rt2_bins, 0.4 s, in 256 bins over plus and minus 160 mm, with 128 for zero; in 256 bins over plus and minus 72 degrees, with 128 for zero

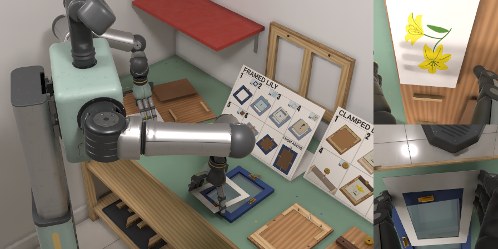R 412 -44 60, -19 -1 -98, -42 90 7, 126, tips 0 -78 144, 23 67 147, 0 67 147, -23 67 147. L 288 517 64, 1 -3 -100, -15 99 -3, 126, tips 0 69 145, 23 -92 137, 0 -92 137, -23 -92 137. Base. Camera -1 -1373 1443, 20 77 -61, 97 -25 -1

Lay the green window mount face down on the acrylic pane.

0 139 134 115 128 127 128 29 128 128 128 128 128 128 128 128 128 128 128 128 129 126 119 128 129 127 0 128 126 128 128 128 128 128 128 128 128 128 128 128 128 128
